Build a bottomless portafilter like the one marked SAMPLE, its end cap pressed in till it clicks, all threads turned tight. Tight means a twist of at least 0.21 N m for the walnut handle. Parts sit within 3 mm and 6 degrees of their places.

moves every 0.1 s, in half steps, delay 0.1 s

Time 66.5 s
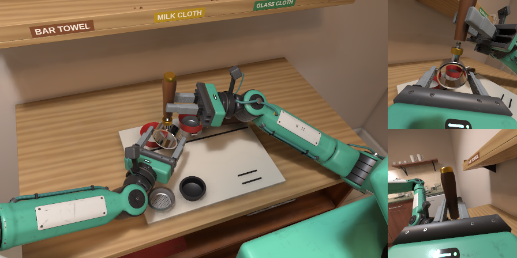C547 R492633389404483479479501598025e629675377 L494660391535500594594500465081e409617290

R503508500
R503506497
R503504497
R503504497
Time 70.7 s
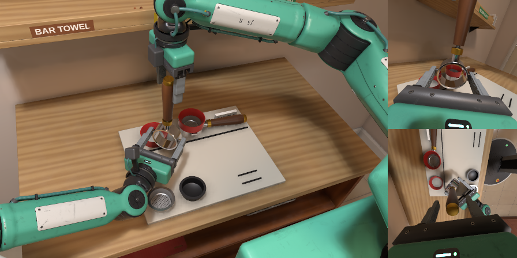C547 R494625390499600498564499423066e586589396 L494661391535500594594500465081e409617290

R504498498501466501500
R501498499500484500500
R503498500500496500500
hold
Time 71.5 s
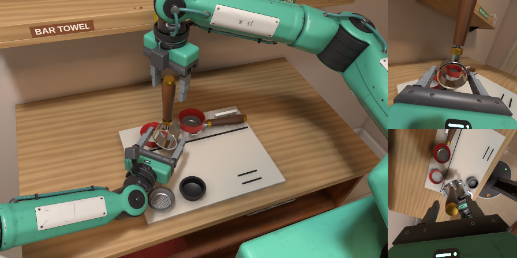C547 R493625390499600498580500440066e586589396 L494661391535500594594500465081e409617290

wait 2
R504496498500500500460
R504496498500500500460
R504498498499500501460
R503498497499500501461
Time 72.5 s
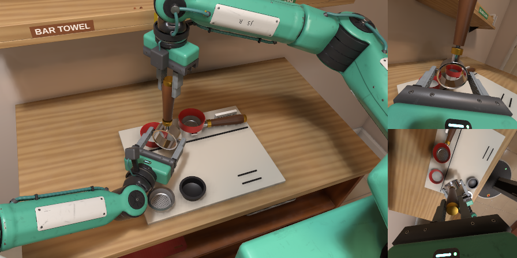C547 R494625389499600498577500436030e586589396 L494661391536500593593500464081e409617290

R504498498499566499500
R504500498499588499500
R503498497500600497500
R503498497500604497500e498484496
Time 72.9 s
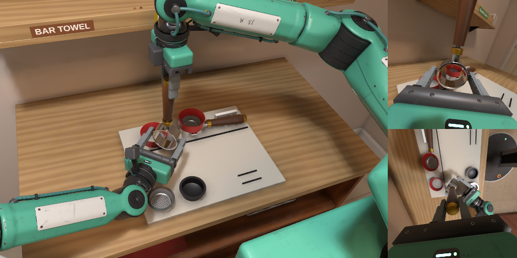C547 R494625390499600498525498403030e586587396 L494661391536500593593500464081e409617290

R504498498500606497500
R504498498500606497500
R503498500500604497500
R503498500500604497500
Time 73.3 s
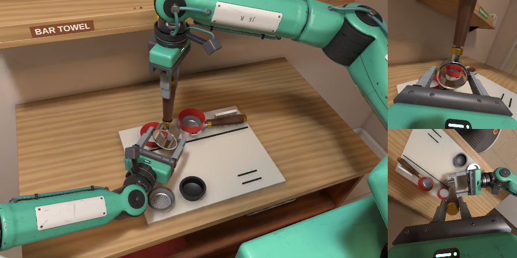C547 R494625389499600497448497415030e587583395 L494661391536500593593500464081e409617290

R504498498500606497500
R504498498500606497500
R504498498500604497500
R504498498500604497500
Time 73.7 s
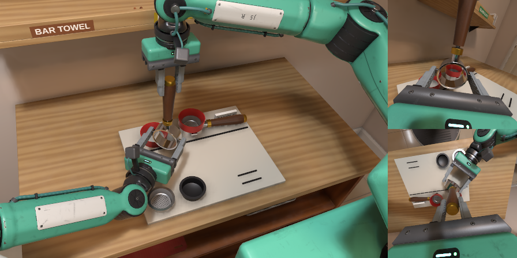C547 R494625389498600497402498479030e587580395 L494661391536500593593500464081e409617290

R504498498500604497500
R504498498498604496500
R503498500498604496500
R504498498498606496500
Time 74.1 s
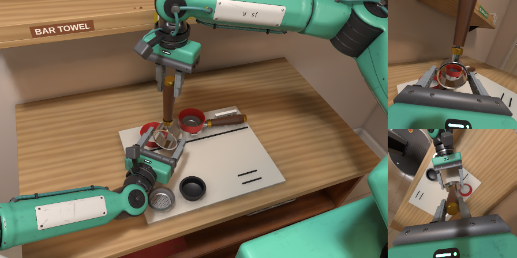C547 R493625390498600497417500556030e588577394 L494661391536501593593500464081e410617290

R504498498500596497500
R504498498500576497500
R504498498500550497515
R504498498500522497500
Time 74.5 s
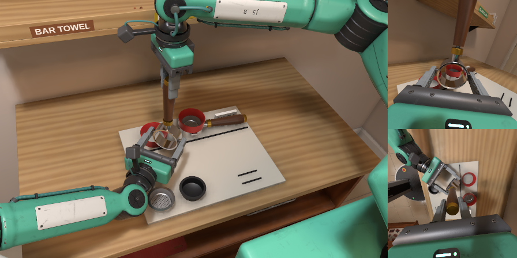C547 R493625390498600498462501592031e588573392 L494661391536500593593501464081e410617290

hold
R503498497
R503498497500484500500
R503498497499460501500
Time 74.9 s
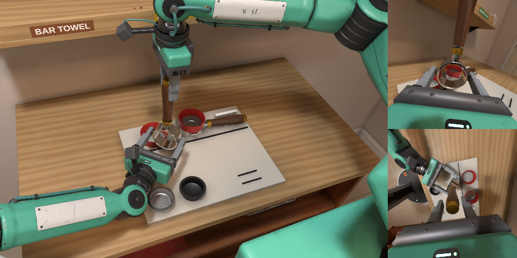C547 R494625389499600497456502590045e588573392 L494661391535500594594500465081e409617290

R504498498500432503500
R503498500500410503500
R503498500500398503500
R503500497503396503500
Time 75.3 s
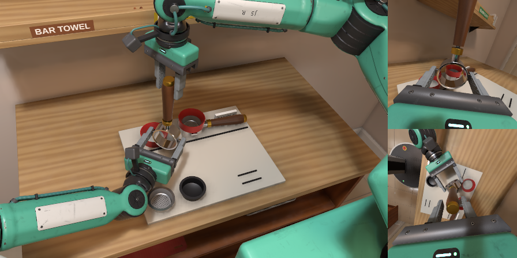C547 R494625390499600497413501549045e587577394 L494661391535500594594500465081e409617290

R504498498503396503500
R504498498500392503500
R504498498500392503500
R501498499502396504500
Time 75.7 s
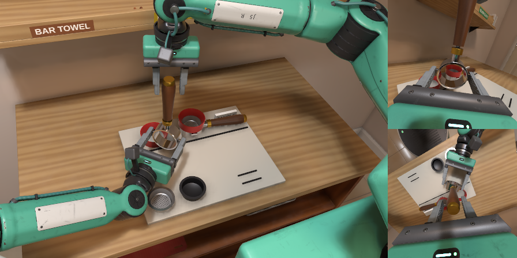C547 R494625390499600498408498461045e587581395 L494661391535500594594500465081e409617290

R501498499502394504500
R504498498501392501500
R504498498501394501500
R503498497500394503500
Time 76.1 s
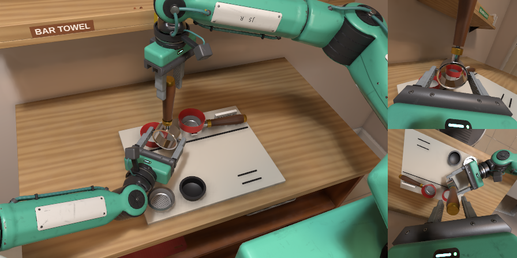C547 R494625389500600498466498406045e586584395 L494661391535500594594500465081e409617290

R503498500500394503500
R503498500500394503500
R503498497500394503500
R503498497500392503500
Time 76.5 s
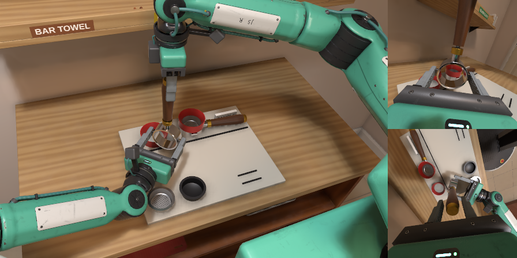C547 R494625389499600498536498407045e586587396 L494661391535500594594500465081e409617290

R504498498500394503500
R503498500502394504500
R503498500502396504500
R504498498501394501500
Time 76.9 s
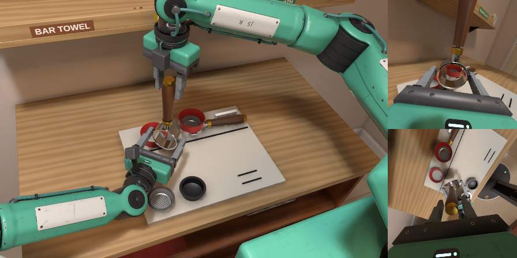C547 R494625390498600498596501472045e586590396 L494661391535500594594500465081e409617290

R503498497501394501500e503484497
R501498499500396503500e503478497
R503496500500396503500
R504498498500394503500
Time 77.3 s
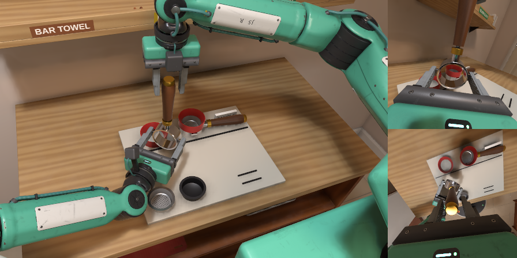C547 R494625390498600498586503551045e586588396 L494661391535500594594500465081e410617290

R504500498500392503500
R504498498501394501500
R503496497501404501500
R503498497500424503500
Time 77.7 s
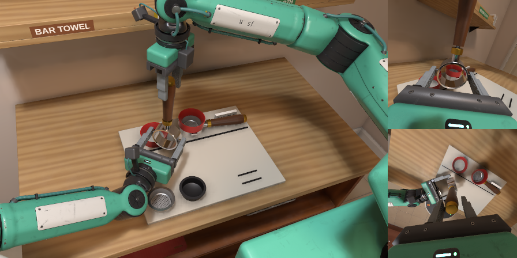C547 R494625389499600497535503594045e585590396 L494661391535500594594500465081e410617290

R503500500500448503500
R503498500501478501500
hold
R503496497500500500500
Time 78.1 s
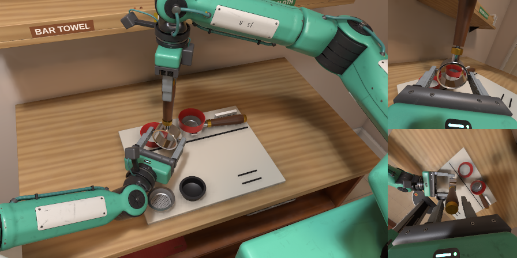C547 R494625390498600498512502599045e585591396 L494661391535500594594500465081e410617290

hold
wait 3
R504500498
hold
hold
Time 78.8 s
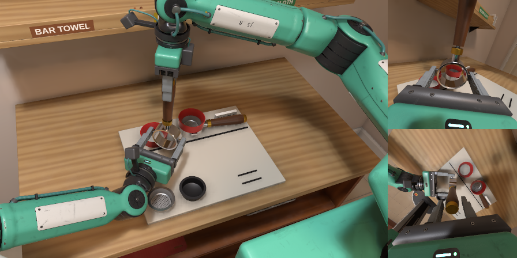C547 R494625390499600497512503599045e586591396 L494661391535500594594500465081e410617290

R503498500
hold
R504498498500500500460
R503498497500500500460
R503498497500500500465
hold
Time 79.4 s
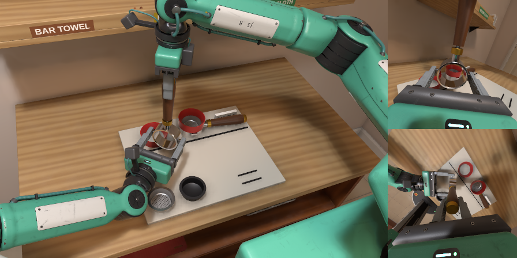C547 R494625390499600497512503599030e585591396 L494661391535500594594500465081e409617290

R503498500500504500500
R503498500500526500500
R504498498500552500500
R503498497501578499500
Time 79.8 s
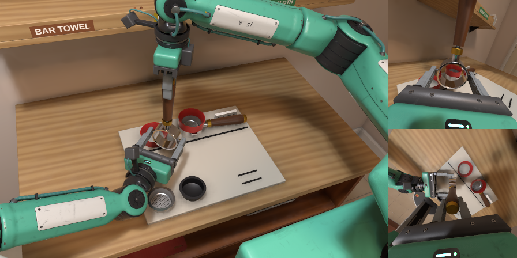C547 R494625390499600497532503595030e586590396 L494661391535500593593500465081e409617290

R501498499500598497500
R503498500500606497500
R503498500501606499500
R503498500501606499500
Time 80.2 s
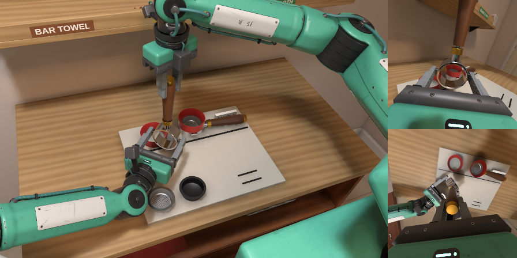C547 R494626389499600497589502546030e586589396 L494661391536500593593500464081e410617290

R503498500501608499500e503484497
R504498501501606499500
R506498500500606497500
R504498498500606497500
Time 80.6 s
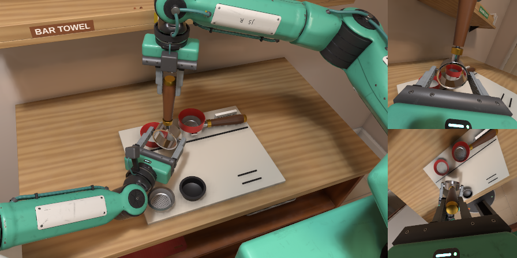C547 R494626390499600497594501466030e587586396 L494661391536501593593500464081e410617290

R504498498500608497500
R504498498500606497500
R504498498500604497500
R504498498501606496500
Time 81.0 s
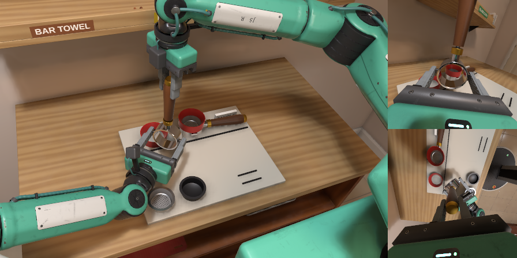C547 R494626390499600497548498412030e587583395 L495661391536500593593501464081e410617290

R504498498501606496500
R504498498500606497500
R504498498500606497500
R504498498501606496500e500476492
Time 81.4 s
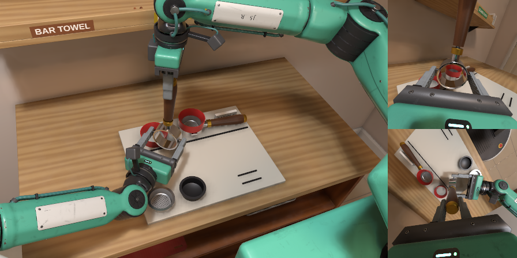C547 R494626390499600497469497405030e588580394 L495661391536500593593501464081e410617290

R503498497501606496500
R503498497501606496500
R506498497501606496500
R506498497500604497500
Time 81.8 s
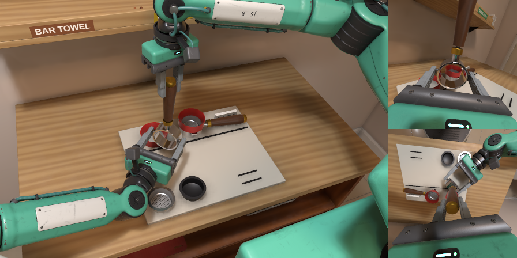C547 R493626390499600497409498458030e588575393 L494661391536499593593501464081e410618290

R504498498500604497500
R503498497500606497500
R503498497501606496500
R503498497498606496500
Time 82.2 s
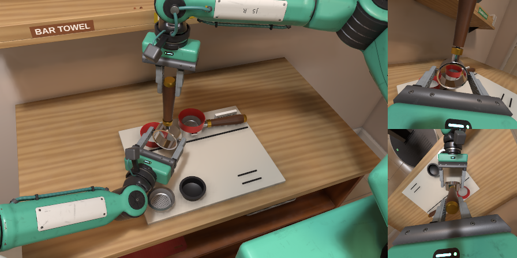C547 R494626390498600497407500536030e588570391 L494661391536499593593500464081e409618290

R504498498498604496500
R504498498500586497500
R503498497500568497515
R503498497500538497500
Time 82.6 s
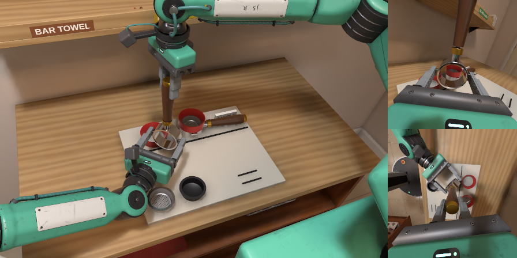C547 R494626390498600497453502588031e588565389 L494661391536499593593500464081e409618290

hold
hold
R504498498500494500500
R504498498500472503500
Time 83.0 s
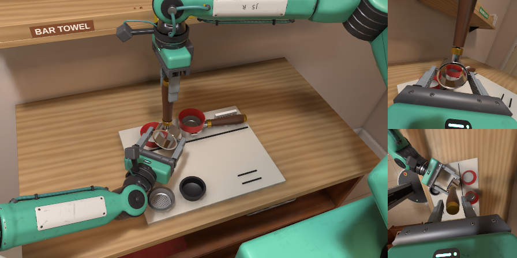C547 R494626390499600497462502592045e588565389 L494661391535500594594500465081e409617290

R504498498500446503500
R503498500501422501500
R503498500501404501500
R503498497500396503500
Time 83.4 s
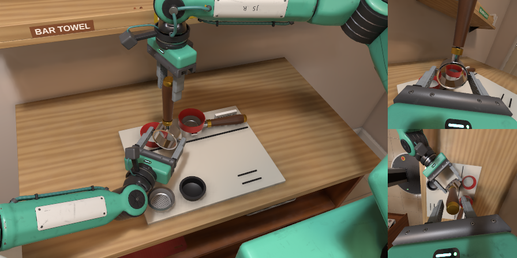C547 R494626390499600497418501558045e588569391 L494661391535500594594500465081e410617290

R504498498500394503500
R504498498502394504500
R503498500502392504500e497518506
R504498498500394503500
